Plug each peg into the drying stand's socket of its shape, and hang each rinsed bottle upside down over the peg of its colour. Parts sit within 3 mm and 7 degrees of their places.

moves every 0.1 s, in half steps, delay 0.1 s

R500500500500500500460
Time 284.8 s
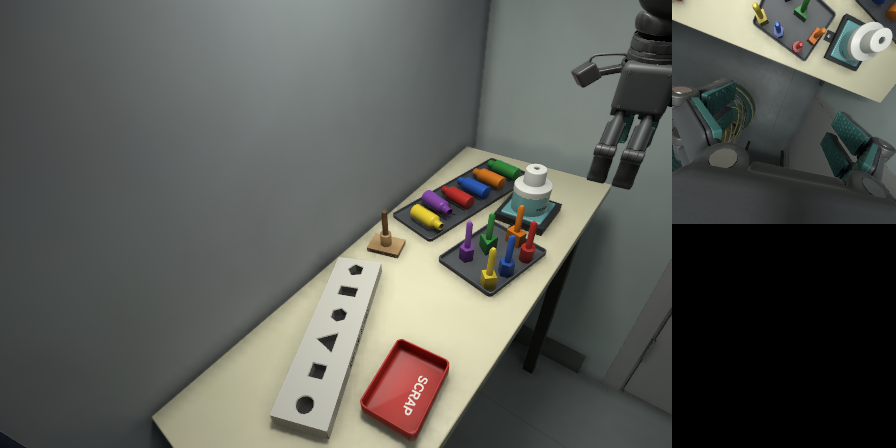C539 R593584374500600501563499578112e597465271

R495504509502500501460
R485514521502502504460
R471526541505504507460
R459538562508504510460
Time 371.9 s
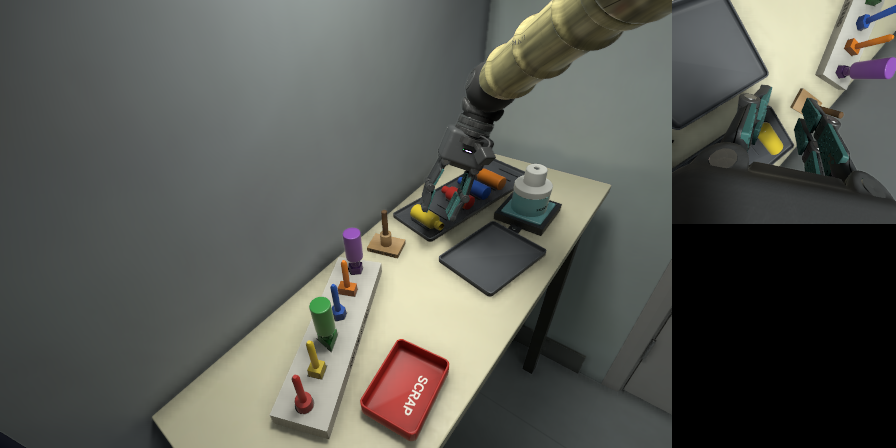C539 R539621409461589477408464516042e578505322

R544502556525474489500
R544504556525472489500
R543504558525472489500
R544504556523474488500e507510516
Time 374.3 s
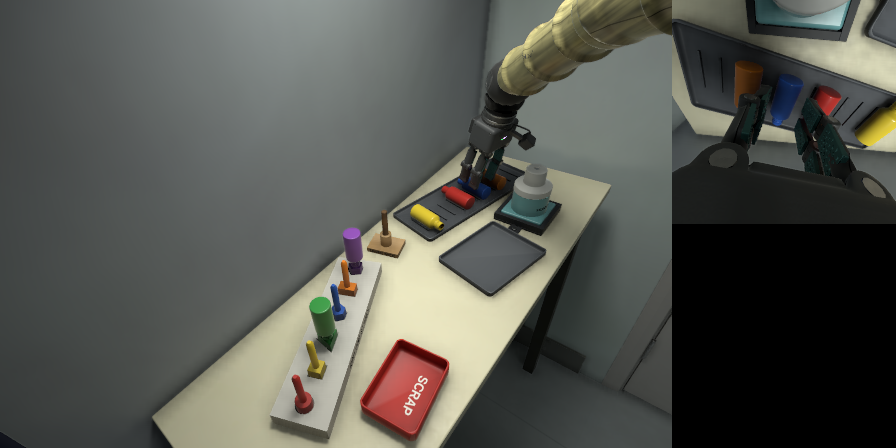C539 R568633446488598517418500443042e580515333

R498536499e498516511
R499522497e499512506
R501510498e501506503
Re501502503
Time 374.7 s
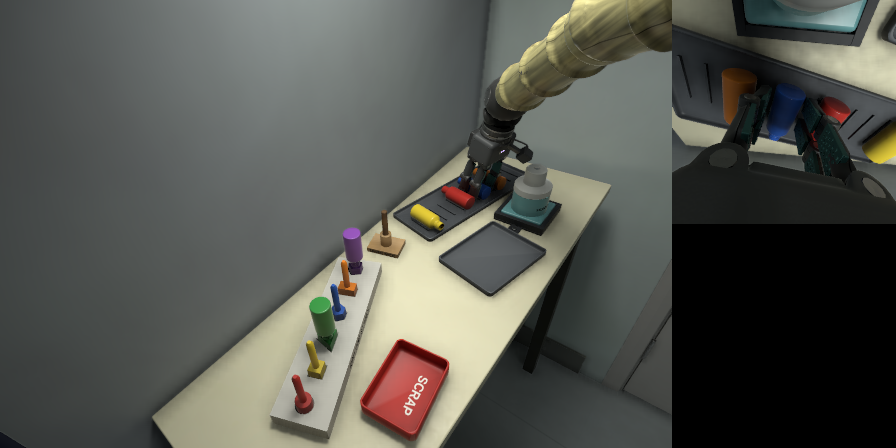C539 R568640446488598517418500443042e580519336

hold
R498498499500500500486
hold
R501500498
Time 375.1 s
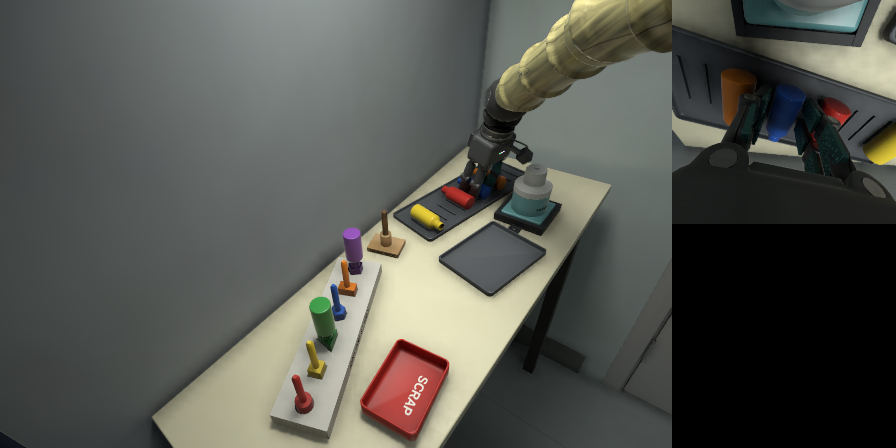C539 R568640446488598517418500443038e580519336

hold
hold
R500500500500500500495
hold
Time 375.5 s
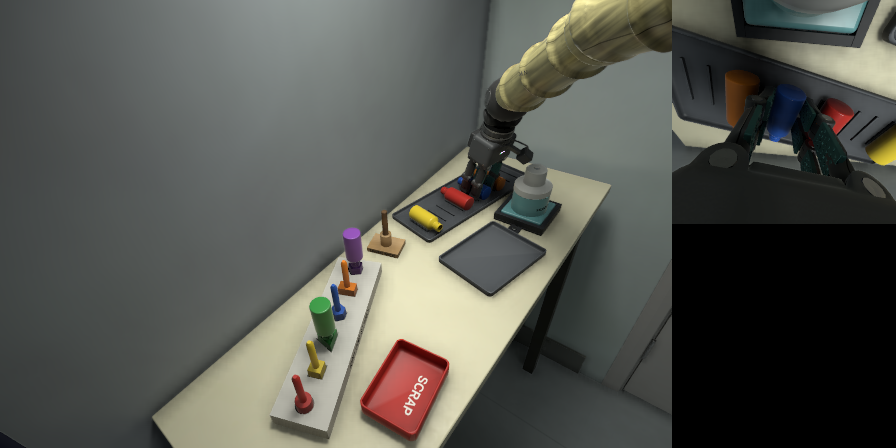C539 R568640446488598517418500443032e580519336

hold
hold
R498480499500502500500
R497460498497504501500
R492450490490512506500
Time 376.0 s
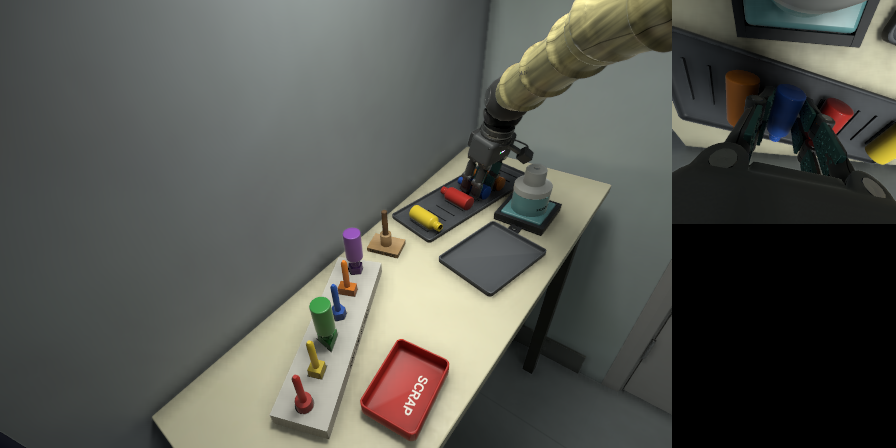C539 R568639447488598517418500443032e580518335

R483454481480520511500
R475462471476524514500
R468472463476524514500e513484501
R461474459476524514500
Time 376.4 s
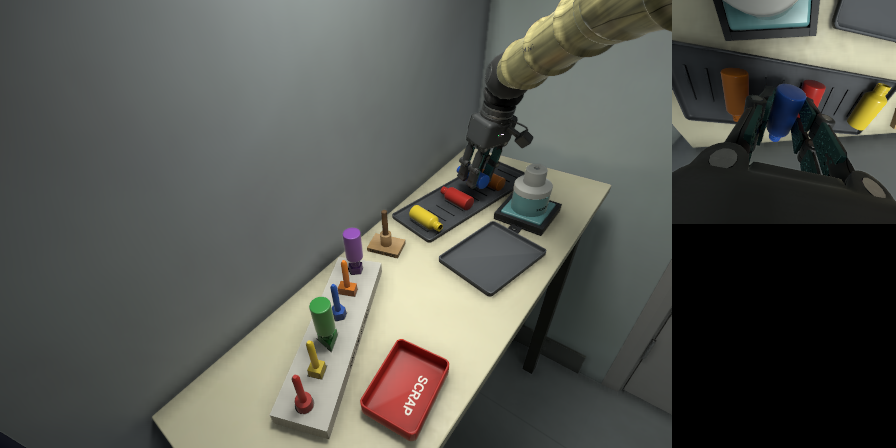C539 R564629443483598507411487455032e581515334

R459476455475526515500
R457480454475526515500
R457484451475524515500
R455484450475524515500
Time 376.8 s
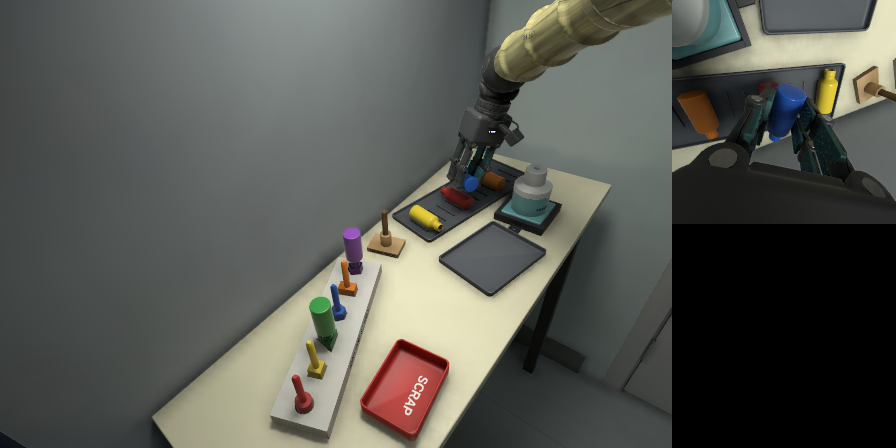C539 R556624433472596494407471477032e583511333

R455482450476524514500
R455482450476524514500e510482494
R455484450475524515500e514482496
R455484450475526515500e512482495
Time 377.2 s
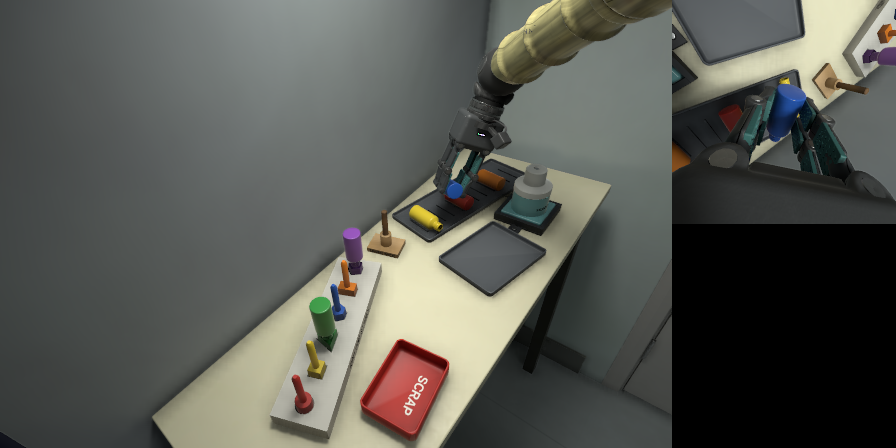C539 R546621423460590483409459501032e584508331

R456482453476526514500
R455484450476524514500
R455484450476524514500
R456482453476524514500
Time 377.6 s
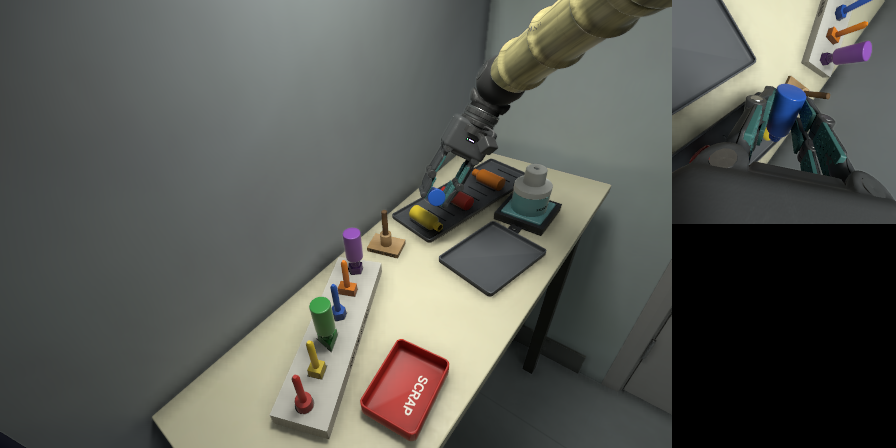C539 R536617412446581476416452527032e586504328

R456482453475524515500
R455484450475524515500
R457484451476524514500e517478491
R456482453476524514500
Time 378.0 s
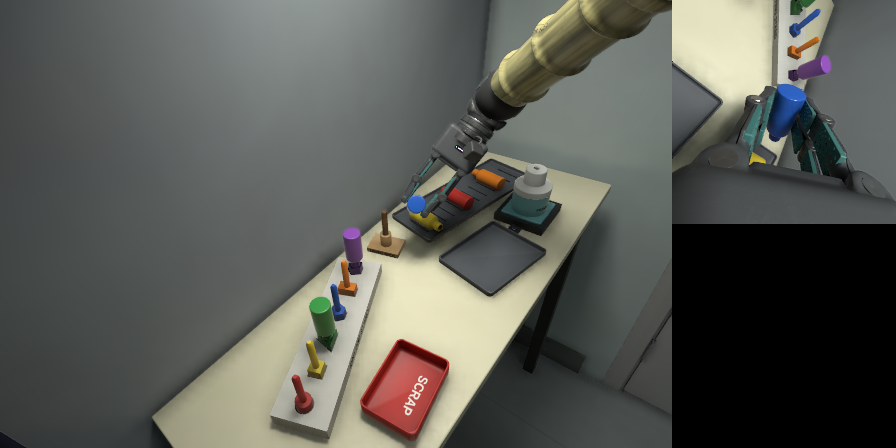C539 R525614401433569473429451551032e588499326

R456482453476526514500
R456482453476526514500
R457484451476524514500
R458482452478524515500
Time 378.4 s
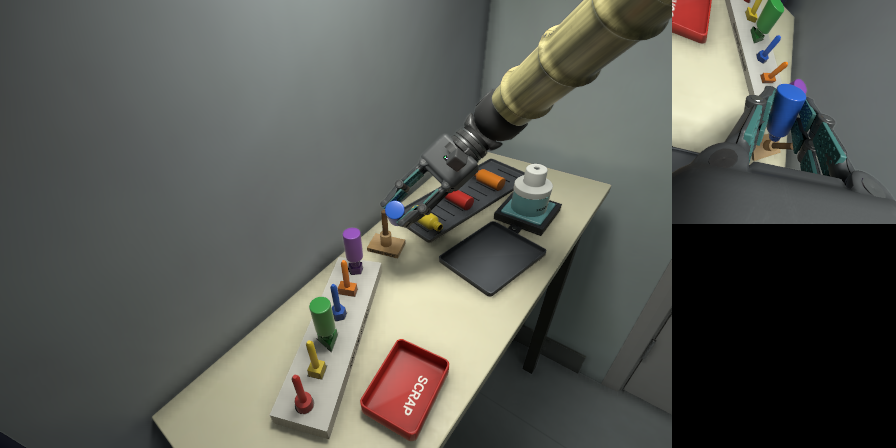C539 R515610391421557476446456572032e591495323

R457484454478524515500
R457484451476524514500
R456482453476524514500
R456482453476526514500
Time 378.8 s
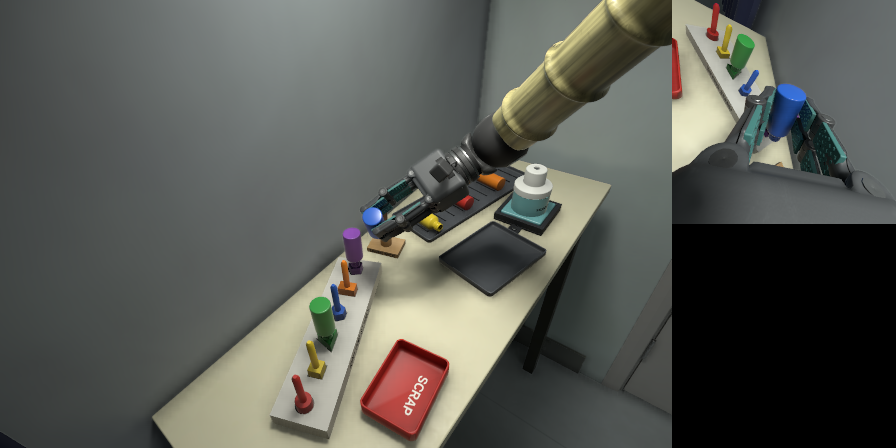C539 R506607380412544482466466588032e593491321

R456484453476526514500
R457484454476524514500
R457484454476524514500
R461486456478524515500
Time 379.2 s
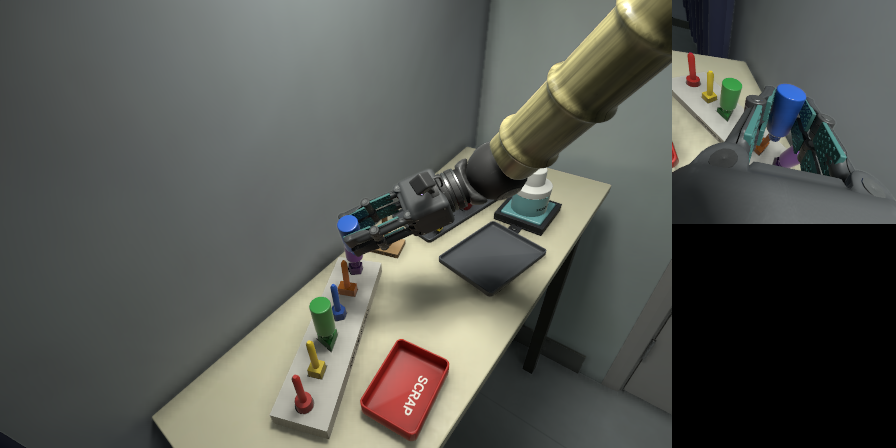C539 R496603370405532493487481597032e594488318

R463492460479522513500
R473502470482518510500
R485508482487514506500
R493518491494508503500
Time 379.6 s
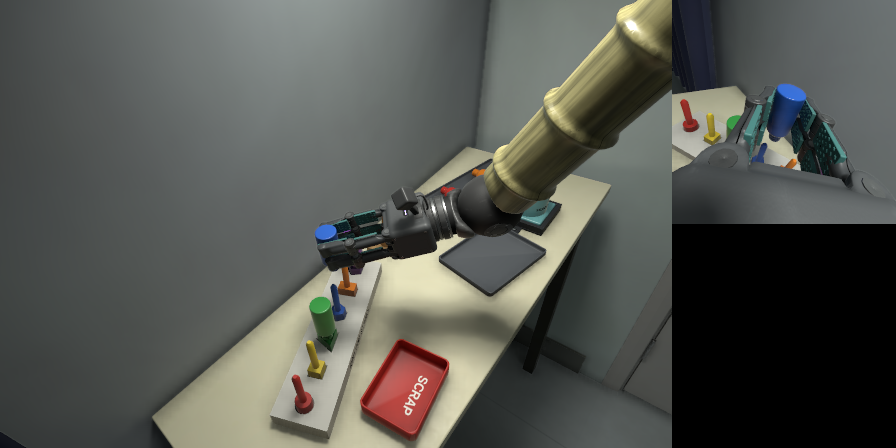C539 R488601362403522505504497600032e593488316

R499522497
R500518500499500502500
R500510500
hold
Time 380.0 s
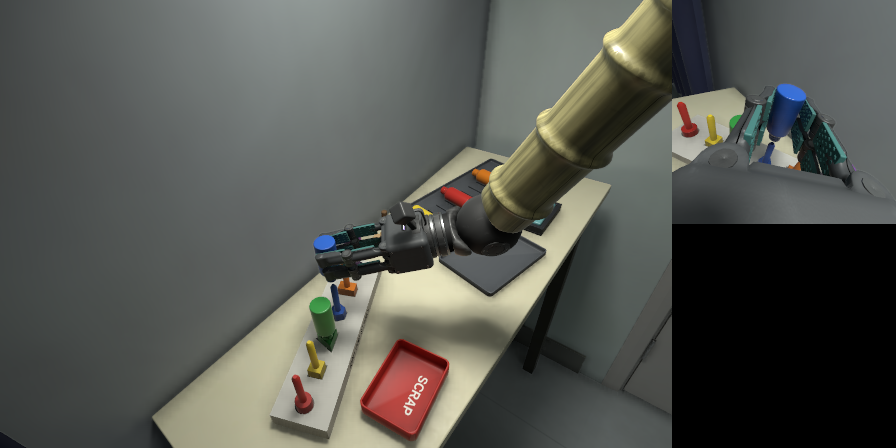C539 R487605361403521508508500600032e590490318

hold
hold
hold
hold
R498506499
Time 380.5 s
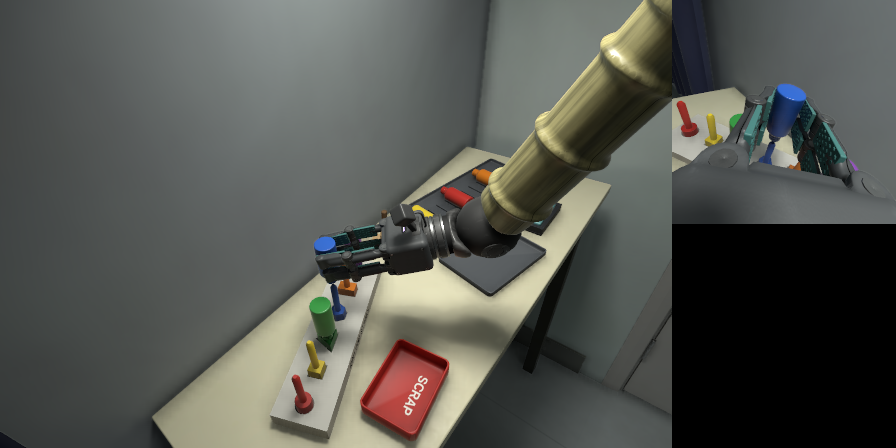C539 R487606361402521508508500600032e590491318

R499516497
R501520498
R500524500
R500538500
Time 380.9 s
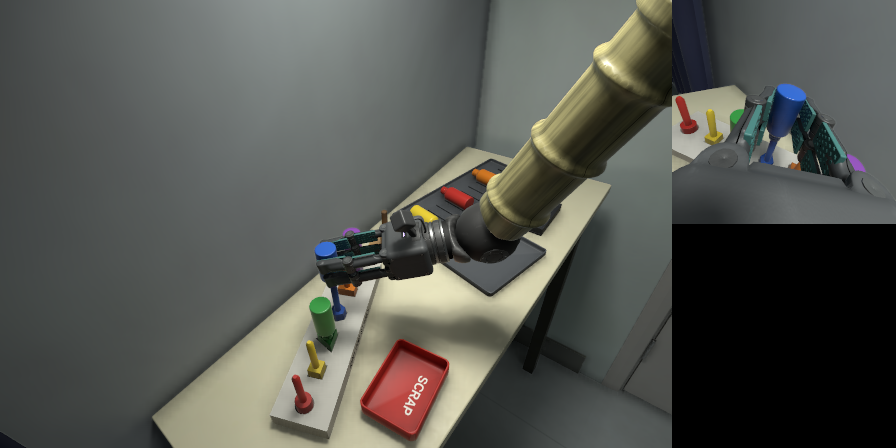C539 R487609361402521508508500600032e589492319

R503556499
R502560501
R500552500
R501536498
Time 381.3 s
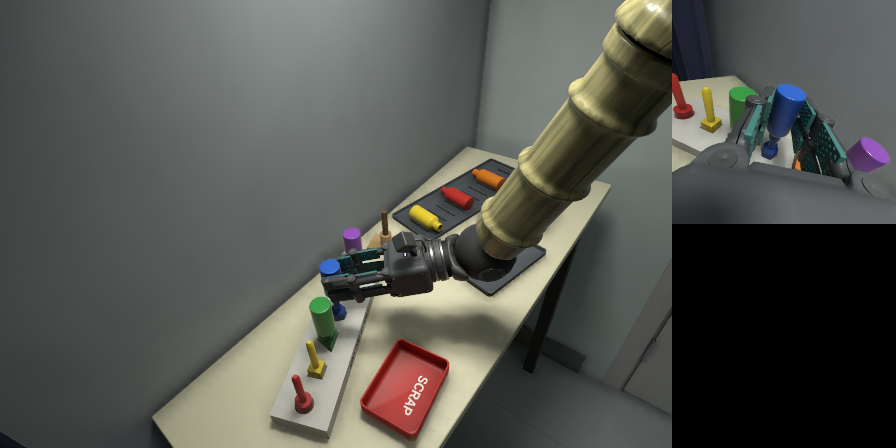C539 R487620361402521508508500600032e584500323

R501518498
R501508498
hold
hold
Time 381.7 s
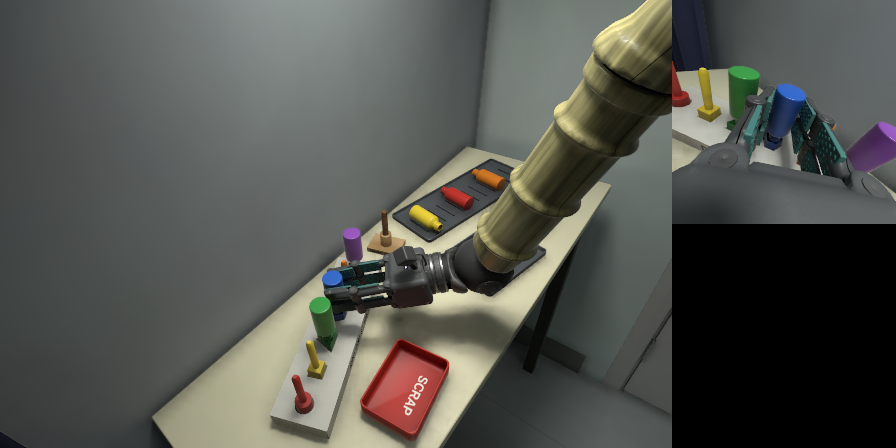C539 R487625361402521508508500600032e582504325

R498500499
R499500497
hold
R498500499500500500510
R498500499500500500509
hold
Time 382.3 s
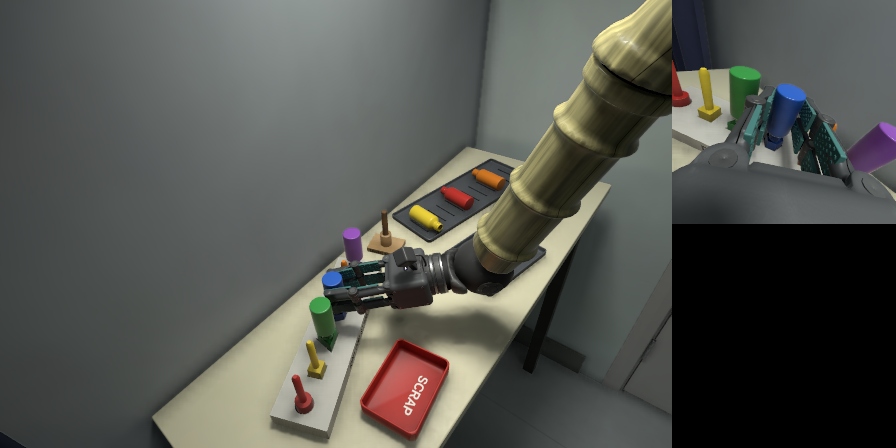C539 R487625361402521508508500600039e582504325

hold
hold
hold
R510490499505494496500
R522480501510488494500
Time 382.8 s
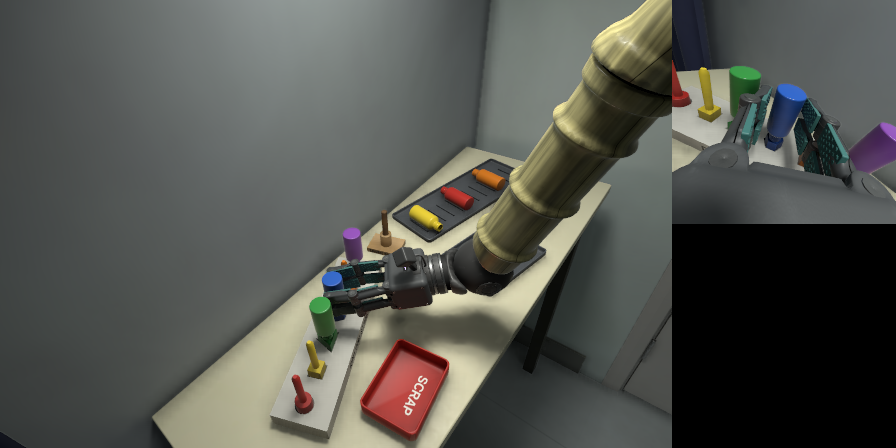C539 R487625360403521507507500600041e582504325

R537474508517482491500
R545474517521476487500
R548478526524474486500
R550484534524472486500
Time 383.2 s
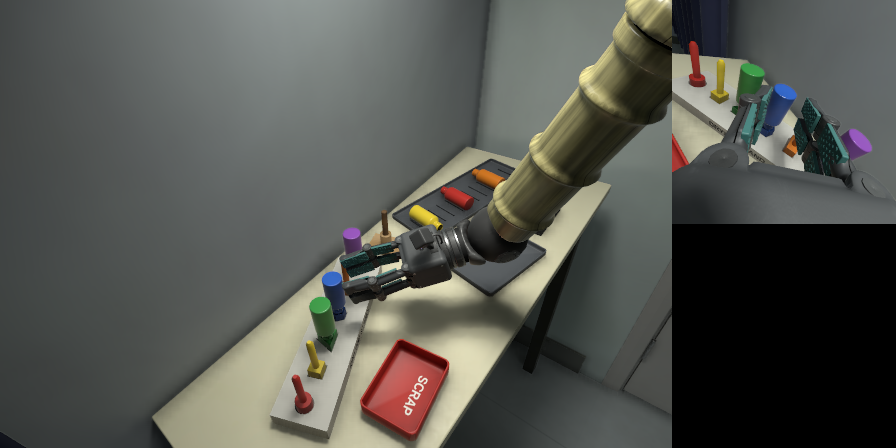C539 R496620363404528496492486599041e586498323

R548490540524472486500
R548496544524472486500
R549500547522474485500
R549502552522474485500
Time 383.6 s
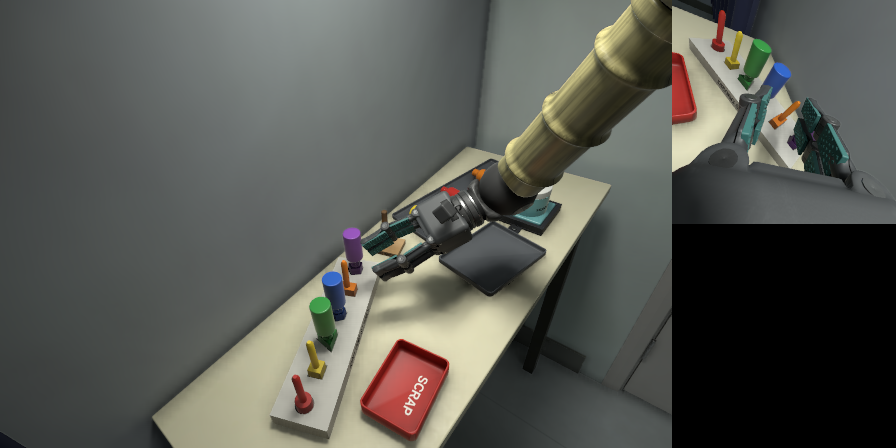C539 R507618372410540483469470590041e589495323

R548502553524474486500
R547504555524474486500
R547506555524474486500
R547506555524474486500
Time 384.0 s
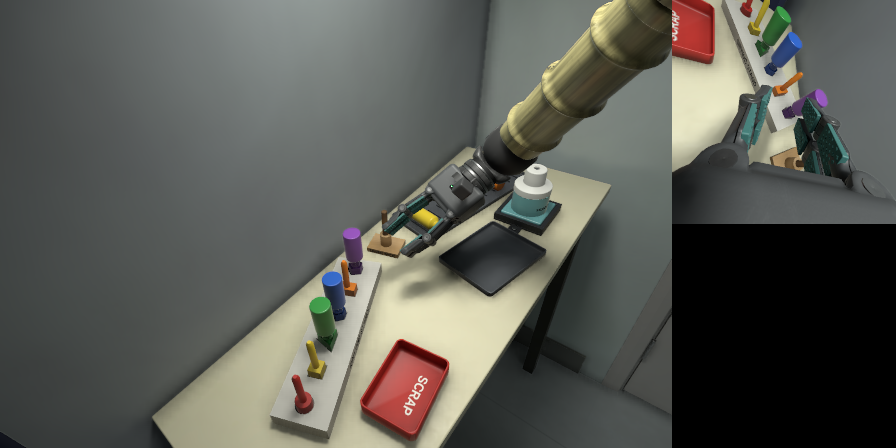C539 R518619384420553474448459575041e588497324

R548504553524474486500
R549504554524474486500
R547504555524474486500
R547506555524474486500
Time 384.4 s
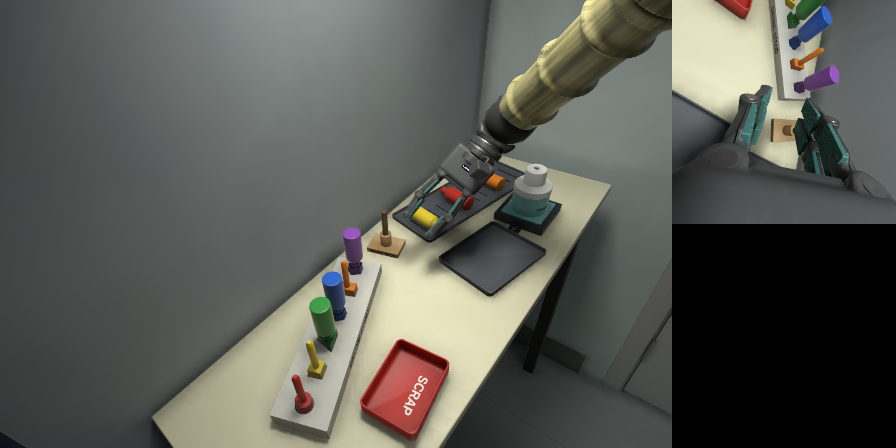C539 R529620397432567470430454555041e586501326

R548506553523474488500
R549504554524474486500
R548504556524474486500
R547504555524474486500
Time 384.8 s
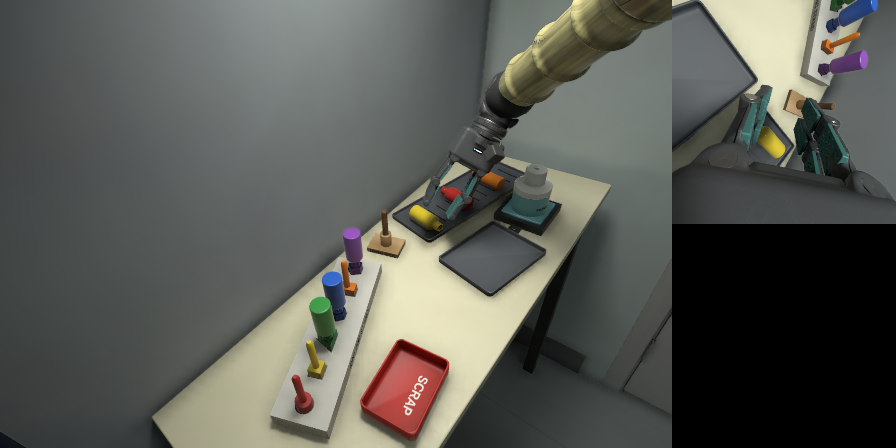C539 R540621409445578470417454530041e585506329

R547506555524474486500
R549504554524474486500
R549504554524474486500e499516513
R547504555525474485500e499516513
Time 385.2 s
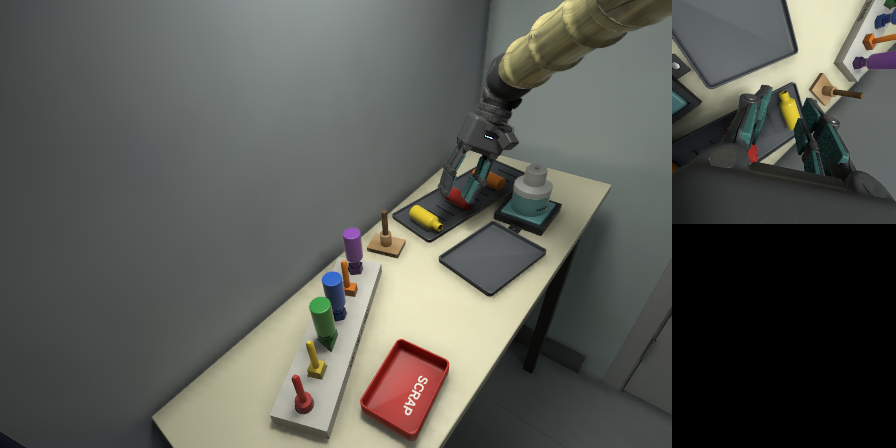C539 R551622422460588476409459504041e583510332

R548504556525474485500
R548504556524474486500
R548504556524474486500
R548504556524474486500
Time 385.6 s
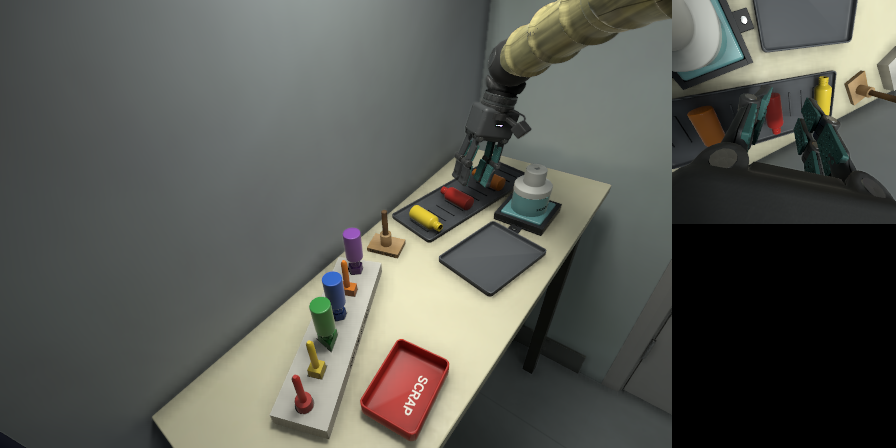C539 R562623434474595486407471479041e584514335

R547504555524474486500
R548504553524474486500
R546504552526474487500e505506507
R542506548524476486500e505506507
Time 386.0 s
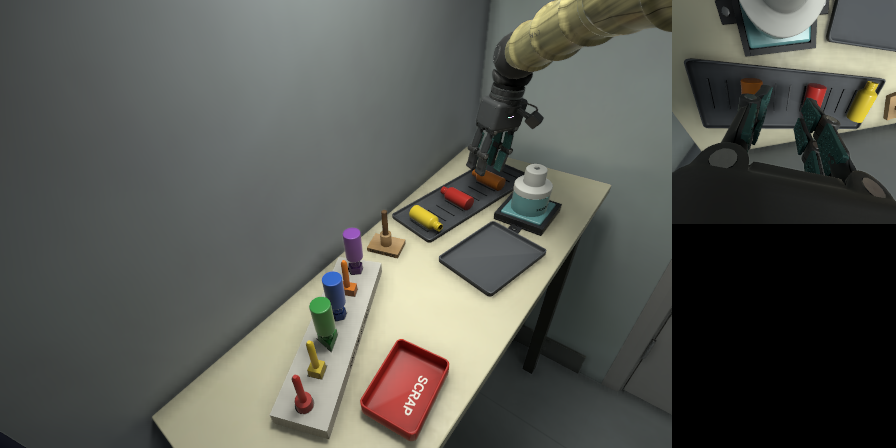C539 R573624447485599499411486456041e584518338

R532510537520480489500
R519516523516484493500
R508522510509492496500
R503524502504498498500
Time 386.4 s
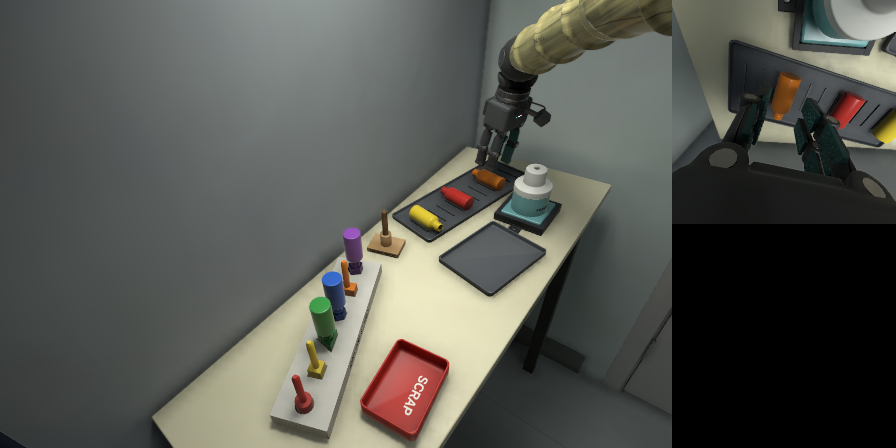C539 R579627454492599511418499443041e585519339

R500518500
R498510499
hold
hold
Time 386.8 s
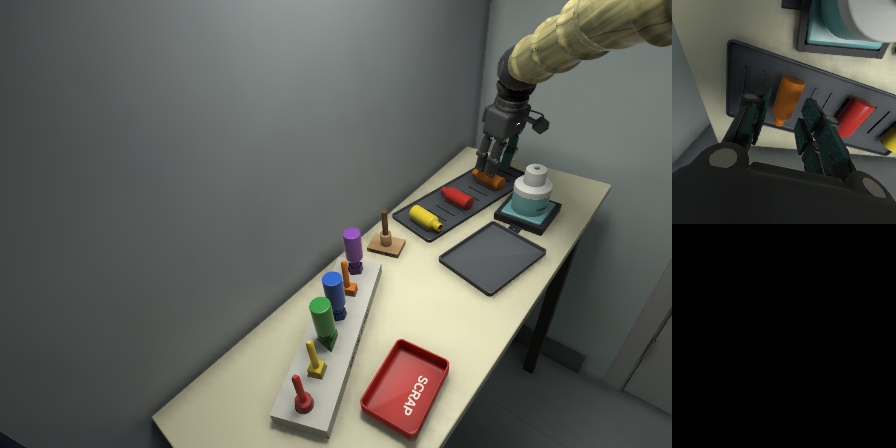C539 R579631455492599511418500442041e584521340

hold
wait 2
R499508495
R497518494
R498532496
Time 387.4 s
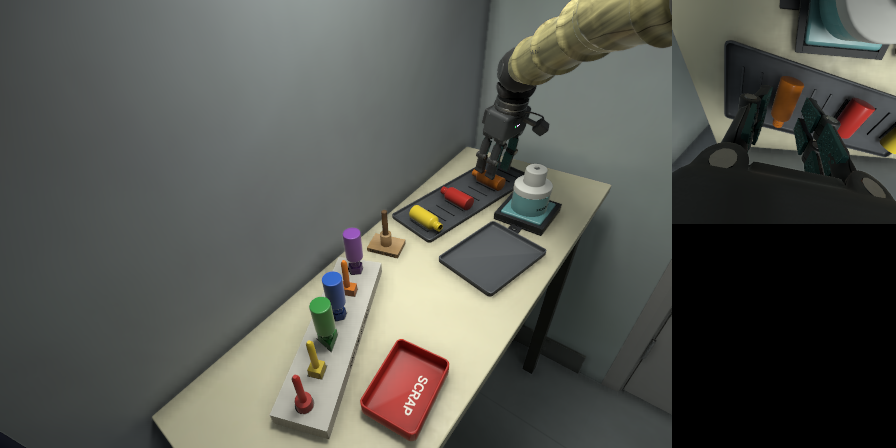C539 R579632454492599511418500443041e583521340

R499540497
R501534498
R500518500
R500506500
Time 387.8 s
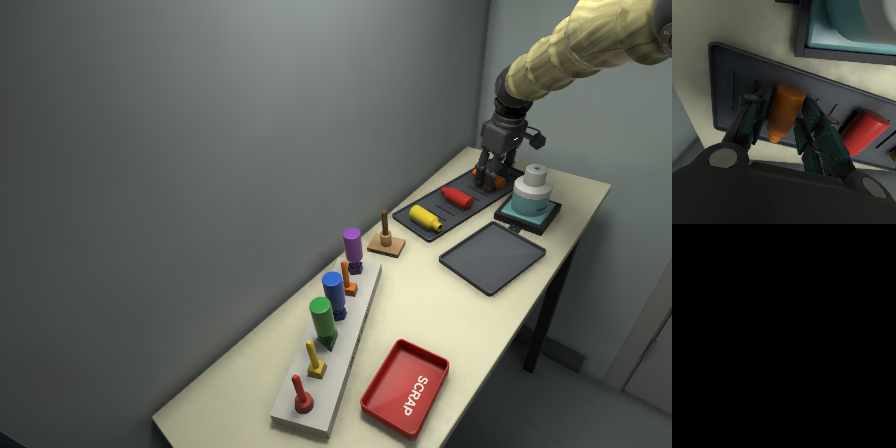C539 R578640454492599511418500443041e582525341

hold
hold
R499498497500500500487
R499498497
hold
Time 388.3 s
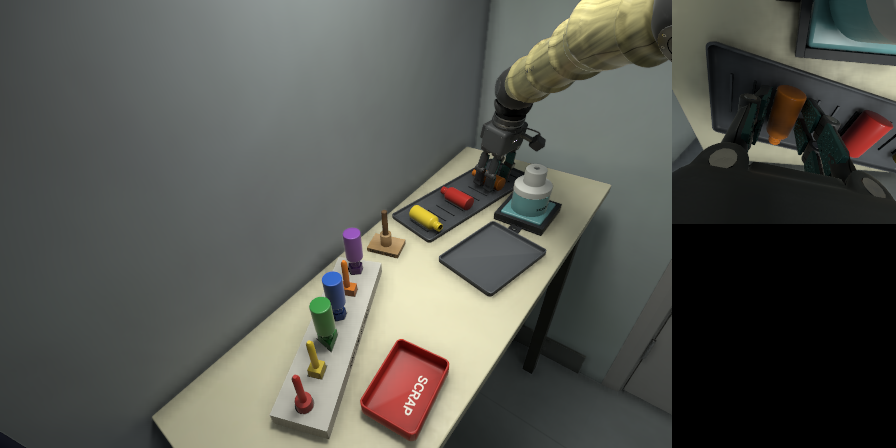C539 R578640454492599511418500443041e582526342

hold
hold
R500500500500500500495
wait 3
R499480497500502500500
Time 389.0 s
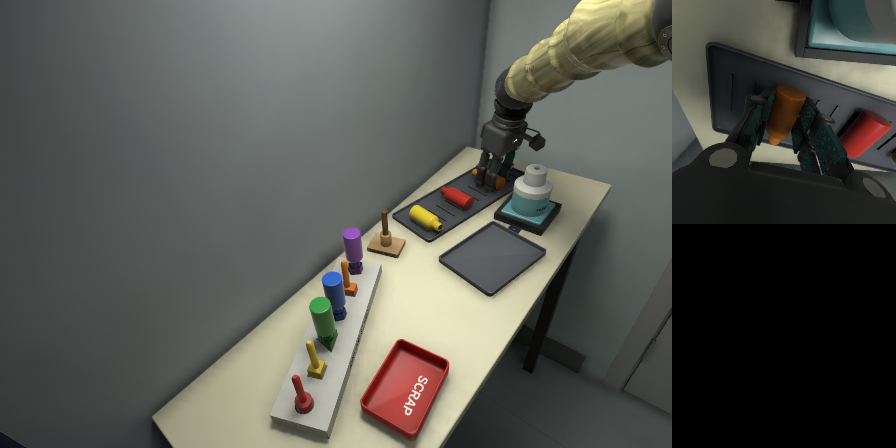C539 R578640454492599511418500443032e582526342

R498460496498504503500
R492450490490512508500
R484452484481520512500
R475462476478524515500e522480506
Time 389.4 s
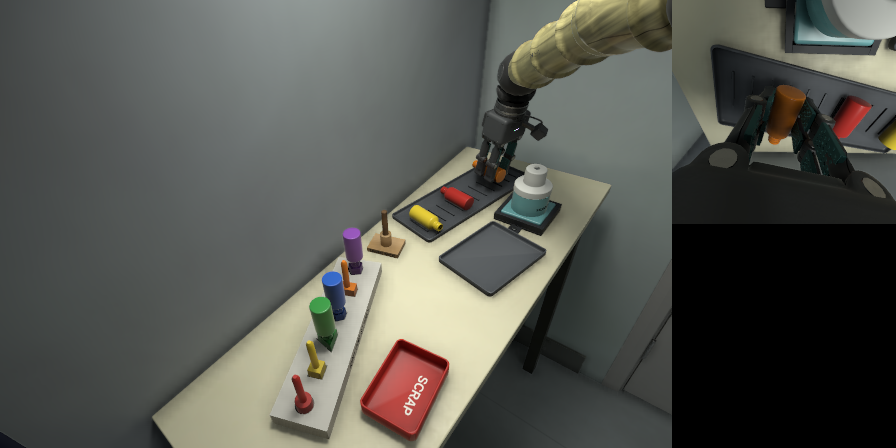C539 R577632452489599507415494448032e583522341

R465470468477526516500
R461472463478526517500
R457476459478526517500
R454480457478526517500
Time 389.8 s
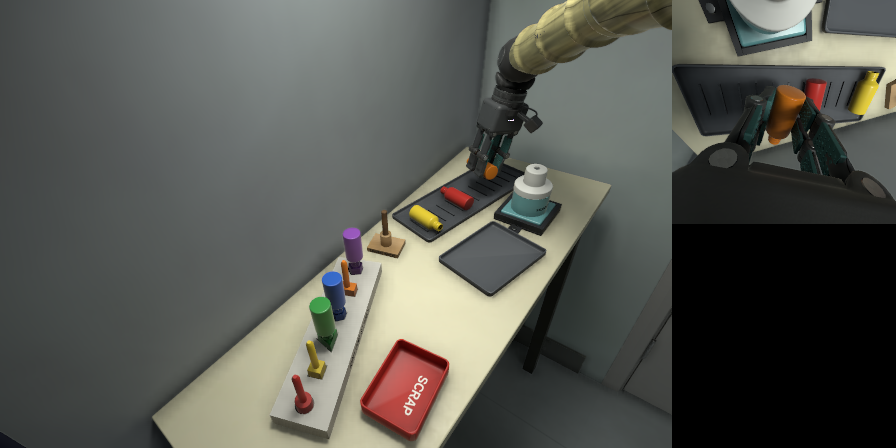C539 R570625445476597494408476469032e587518341

R454482457477524516500
R455482455477524516500
R453482454478526517500
R452480456478526517500e512476491
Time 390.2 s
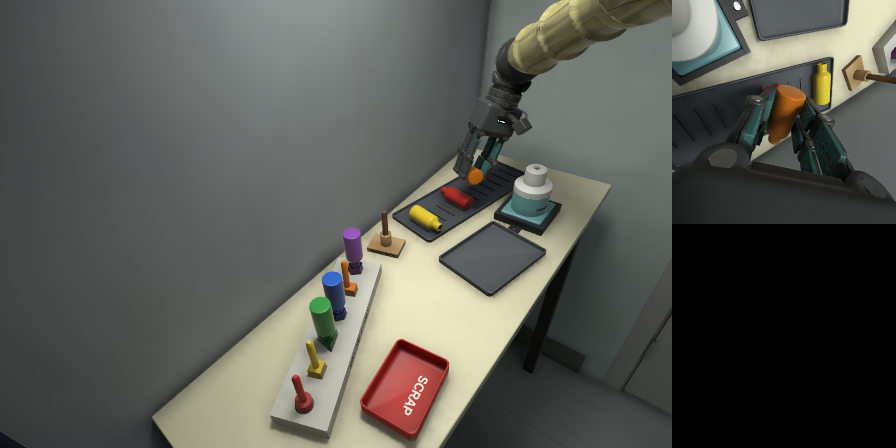C539 R559622436462591484408461493032e588515339

R452480456478526515500e513478494
R454484457478524515500
R452482456478524517500
R453482454478526517500
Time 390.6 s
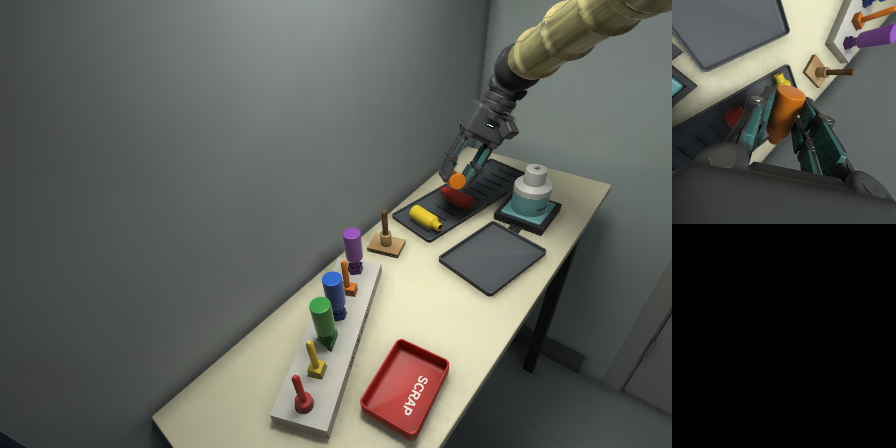C539 R549618426448582478415451518032e590509337

R455480455478526517500
R454480457477526516500
R454482457477524516500
R454482457479524516500
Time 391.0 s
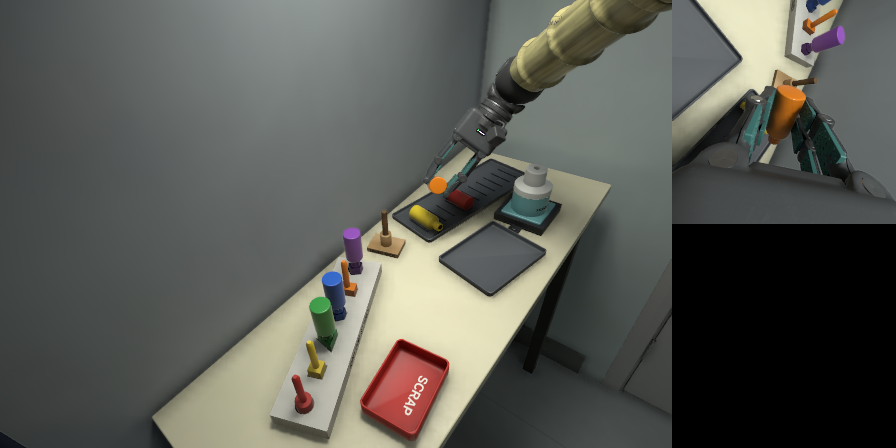C539 R538614416433571477428446543032e592504334

R454482457479526516500
R454480457478526517500e518474490
R454482457478524517500e519476491
R454482457478524515500e514478488
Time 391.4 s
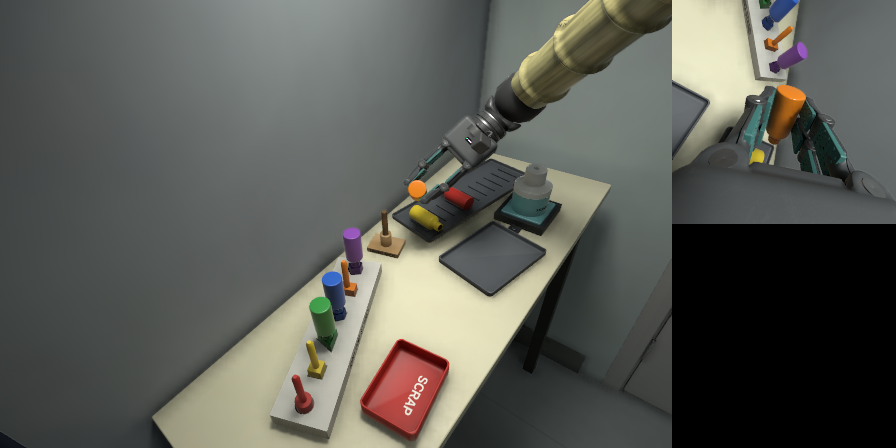C539 R528610407421558480445447564032e594499331

R454482457478526515500e513478486
R454482457479526516500e513478486
R454480457478526517500e512480488
R455482458478526517500
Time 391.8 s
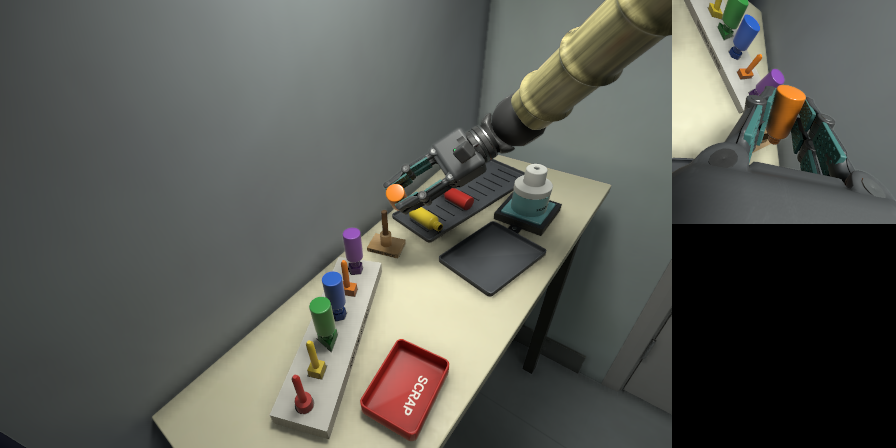C539 R517606397411545489466454582032e597494328

R455482458479524516500
R454482457479524516500
R454482457478526515500
R455484458477526516500
